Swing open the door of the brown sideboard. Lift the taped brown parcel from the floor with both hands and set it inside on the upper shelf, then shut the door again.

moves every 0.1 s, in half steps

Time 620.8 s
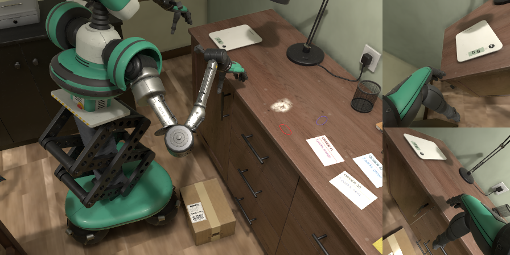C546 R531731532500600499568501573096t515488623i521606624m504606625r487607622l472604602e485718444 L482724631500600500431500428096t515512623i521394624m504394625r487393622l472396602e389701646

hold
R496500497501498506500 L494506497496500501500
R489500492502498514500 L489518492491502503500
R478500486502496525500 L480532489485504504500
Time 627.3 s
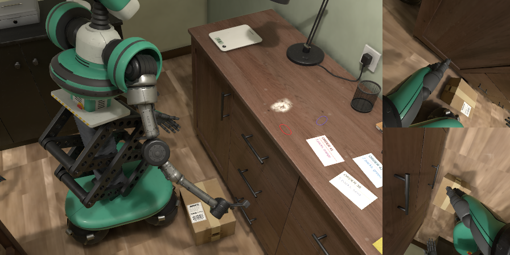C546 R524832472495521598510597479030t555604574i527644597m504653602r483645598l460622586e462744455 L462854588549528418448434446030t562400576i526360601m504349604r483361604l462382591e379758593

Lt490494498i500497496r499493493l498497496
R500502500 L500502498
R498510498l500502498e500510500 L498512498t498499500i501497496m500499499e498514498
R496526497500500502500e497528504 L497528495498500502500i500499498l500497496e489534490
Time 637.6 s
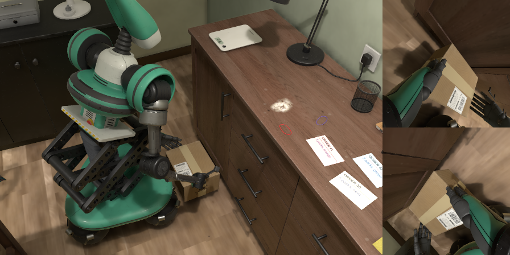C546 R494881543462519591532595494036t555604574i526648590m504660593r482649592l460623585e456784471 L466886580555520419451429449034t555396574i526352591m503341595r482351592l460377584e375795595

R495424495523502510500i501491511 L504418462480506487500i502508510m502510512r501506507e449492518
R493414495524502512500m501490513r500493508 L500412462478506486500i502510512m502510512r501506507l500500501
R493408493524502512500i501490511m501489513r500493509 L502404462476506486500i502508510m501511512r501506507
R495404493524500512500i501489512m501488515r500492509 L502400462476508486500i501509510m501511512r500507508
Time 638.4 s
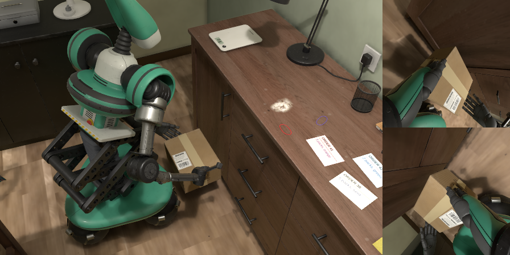C546 R496850534467507594528596503030t555604574i528642598m506656599r483646596l460623585e448769455 L465855578560504420446428456030t555396574i528359599m506344599r483353595l460377585e354788605

Ri499491510m499483517r499491510 Li499505505m499508507r499510511
Rm499483516 L507486467i499505505m499509508l500499499
R488492522517496509500i499493507m499483516 Lm499508507r499510511
Ri499492507r498492508 Li499505505m499509509
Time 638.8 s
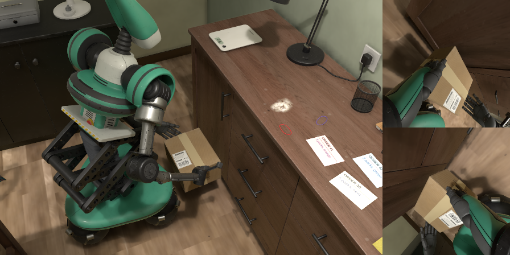C546 R496849533467506594528596503028t555604574i528640601m506654601r483644598l460623585e448768454 L465855578560504420446427457030t555396574i527357597m505344597r482352593l460376584e353788606

Ri498493506m498484515r498492508 Lm499510510r499511512
Rr498492508 Lm499510511
R486490524i499495505r499492507 L509484467m499511512r500512513
R488480524i499496504m499484515e502508512 L509476467m499511513r500513514e516500474
R490468527517496507500i499496503e500500514 L511464469487512492500m499512513r500514514l500501501e516488462
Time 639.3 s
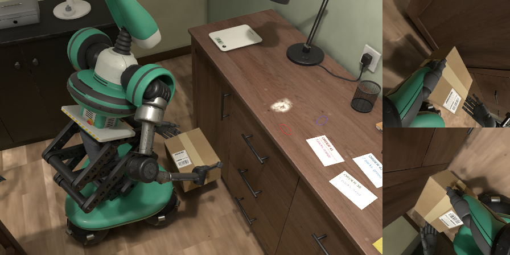C546 R496849534467507594528596503028t555604574i526640601m504654601r482644599l460623585e448767454 L465854578560504420446428457030t555396574i526357597m504344597r482352593l460376584e353787606

R490456527e498490516 L511450469i500505506m500512513r500515515l500500499e518476452
R486450524i499497502e495484517 L509444467487512492500m500512513r500516515l500500499e518468450
R486442524517496509500i500499501e494476513 L507438467m500512514r501517516l500501501e518460452
R486436524r500493507e492472511 L508430465i500504504m500513514e517456456
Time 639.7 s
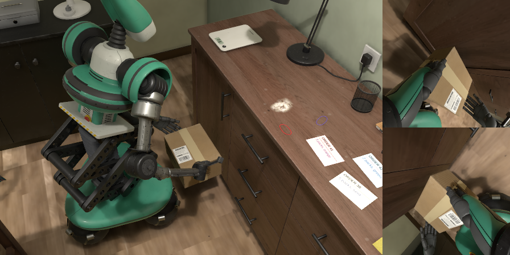C546 R497839534467506594529596504029t555604574i526640600m504654601r482644598l460623585e447761453 L466845579560504420446429456030t555396574i527358599m504345599r482354595l460376584e353779600

R486440524517496509500m500483516e496474514 L508436465i500504504m500513514e521456459
R486444524i500499501m500482517e496474515 L508440465m500514515r501516515e525458459
R486448524e497476518 L508446465i500503503m500515515r501517516e526458462
R486448524i499500501m500481517e495476517 L508444465i500502502e526458464
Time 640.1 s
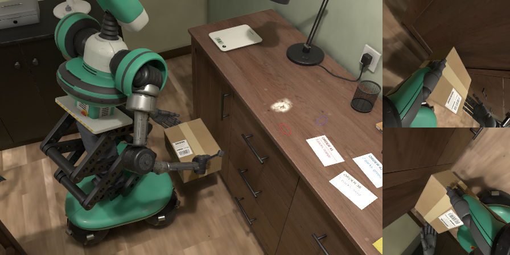C546 R497830534467506594529596504030t555604574i527641599m504655600r482644598l460623585e446752453 L466835579560504420446429456029t555396574i527359599m504345600r482354596l460377585e354769595

R484452522i499500501r499493507e497476520 L506448464e530458466
R484450524i499500500m500480518e497474520 L508446465i499501501e530456466
R484448524m500479518e497474520 L508446465i499500500r500516515e529456468
R484450524m500479519e497474520 L508448465e531456468
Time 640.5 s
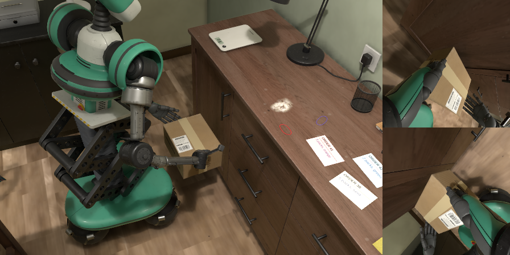C546 R497820534467506594529596504030t555604574i526643598m504655599r482645597l460623585e445744453 L466825579560504420446429456028t555396574i527359600m504346601r482355597l460377585e355759590

R484450522m500478519r499492508e497474520 L508448465i499499499e531456470
R486452524i500500499e499474520 L508448465i500499498e533456473
R484450524m500478520r500492508e497474520 L506448464i500498498e530456474
R484450524i500501499r500492509e497474520 L506448464i500498498m500515514e530456474
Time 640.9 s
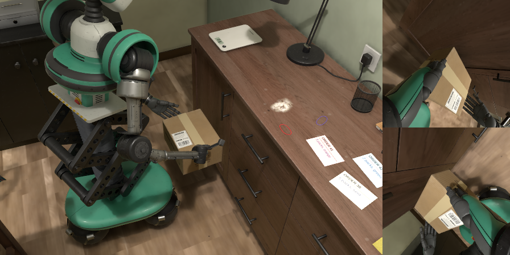C546 R497811534467506594529596504030t555604574i526642597m504655600r482645597l460623585e444735453 L466816579559505420446429456029t555396574i526358598m504346601r482355597l460377585e357749587

R484450522e497472520 L508446465e530456474
R484452522m500477521r499492509e497474522 L508448465e534456477
R484452524m500476521e497474522 L508450465m500515514r501517515e534454477
R482452524m500475521r499492508e497472522 L508450465e534454479
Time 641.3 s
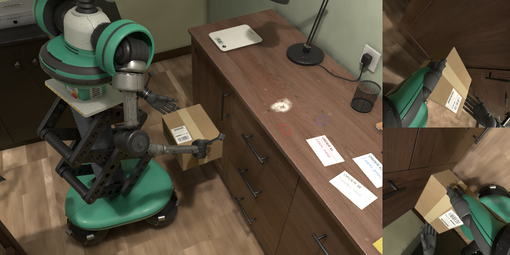C546 R497802534467506594529596504031t555604574i526643597m504655600r482646597l460623585e444727453 L466808579560505420446429456029t555396574i526357597m504346601r482355597l460377585e359739583

R482450524m500475522r499493508e497472520 L506448464e534454479
R482450522517496511500m500475522r499492508e497472522 L508448465483512493500m500515514e536454479
R482454522m500475521r499493507e496474524 L508450463e538454480
R484456522m500474522r499492508e498474526 L508454463m500515514r500516514e540454480
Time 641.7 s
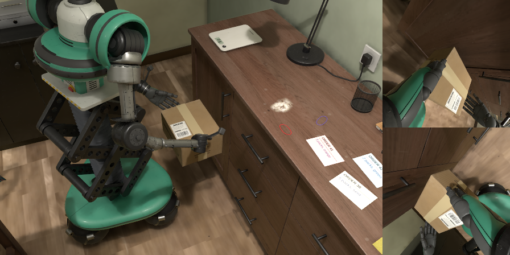C546 R497794534467506594528596503031t555604574i526643597m504655600r483645598l460623585e443719453 L465799578560504420446428456029t555396574i526357597m505346602r483355598l460377585e361730580

R484462524e499476530 L508460463e546452481
R484472524m500473522r499492508e499484530 L508468465e545462483
R482484525e500498528 L508480465485512494500e539480486
R482492525517498511500r499492507e498510524 L508488465e530496491
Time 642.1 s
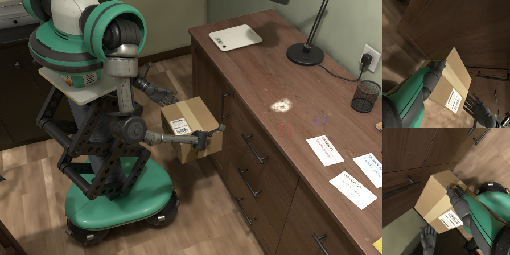C546 R496789533467507594528596503030t555604574i526643597m505654601r483644598l460623585e443713455 L465795578560504420446428456029t555396574i526357597m505346602r483355598l460377585e364722576

hold
Rm500473521 L509486467483512493500m499516514
Rr499492508
Rm500473521r499492508 Lr499516514
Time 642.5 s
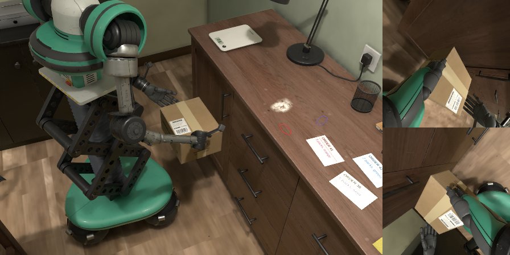C546 R496790533467507594528596503030t555604574i526643597m505653602r483643599l460623585e442714455 L465795578559504420447427457029t555396574i526357597m504347602r482355598l460377585e364723576

hold
Rr499493507 Lm500516515r500515514
R484484526 L509482467485514492500
R477462521521494509500r498494506 L508460473485520490500
